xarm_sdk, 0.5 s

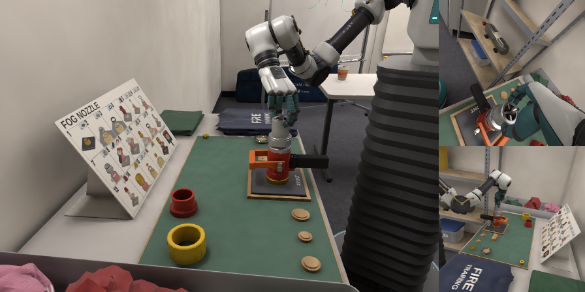R 495 -297 220, 0 -1 -100, 51 86 0, 47, tips 15 15 124, 24 77 125, 6 78 125, -10 40 66, -21 39 60. Base. Camera 1201 31 490, -72 -55 -42, -60 80 -2
arm.set_servo_cartesian([494.8, -296.5, 219.7, -179.8, 0.2, 149.6])
arm.set_gripper_position(415)
arm.move_thumb(15.1, 15.5, 124.1)
arm.move_index(24.1, 77.1, 125.4)
arm.move_middle(6.3, 77.7, 125.1)
arm.move_ring(-9.9, 39.7, 65.7)
arm.move_little(-21.1, 39.4, 59.7)
base.move(0.0, 0.0, 0.0)

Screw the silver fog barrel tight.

arm.set_servo_cartesian([495.4, -295.6, 220.7, -179.8, 0.2, 162.8])
arm.set_gripper_position(261)
arm.move_thumb(15.3, 18.7, 123.7)
arm.move_index(23.7, 71.4, 125.3)
arm.move_middle(6.1, 72.5, 125.1)
arm.move_ring(-10.0, 39.8, 65.9)
arm.move_little(-20.8, 39.1, 59.7)
base.move(0.0, -0.2, 0.0)
